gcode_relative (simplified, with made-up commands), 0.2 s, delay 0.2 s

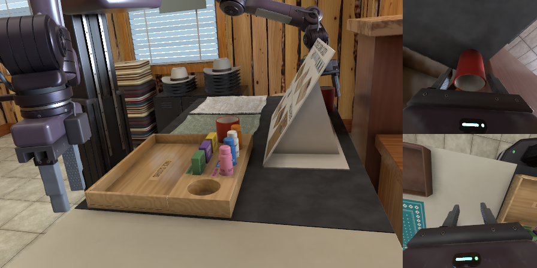R 333 -447 129, 0 0 -100, -51 86 0, 50. L 514 488 60, 24 -25 -94, 70 71 0, 83. Base. Camera 725 -691 341, -51 80 -33, 86 51 -9

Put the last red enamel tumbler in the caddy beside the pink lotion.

T2 G91 G1 X0.1 Y-0.4 Z-0.6
